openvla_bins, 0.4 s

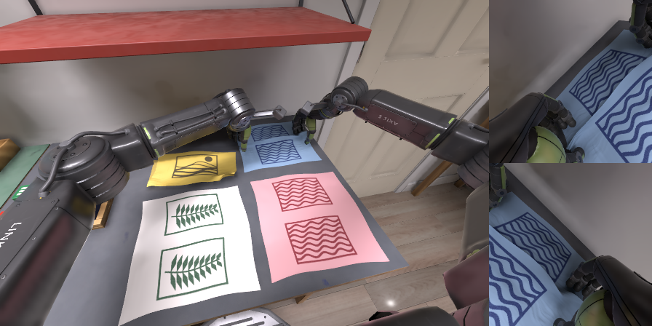R 200 -95 674, 0 70 71, -38 -66 65, 48, tips 15 17 124, 21 79 125, 4 80 125, -13 79 122, -27 81 109. L -3 -62 642, 1 70 72, 3 71 -70, 34, tips 16 -27 123, 21 -73 125, 4 -79 125, -13 -73 121, -28 -75 109. Base. Head -12 45. Camera 426, 0 -71 -71

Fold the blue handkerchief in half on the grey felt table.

128 128 128 128 128 128 64 129 145 125 128 121 127 128 128 127 128 125 128 128 124 128 129 128 128 128 128 128 117 127 135 129 128 124 128 128 127 128 128 124 128 128 124 128 128 128 128 128 128
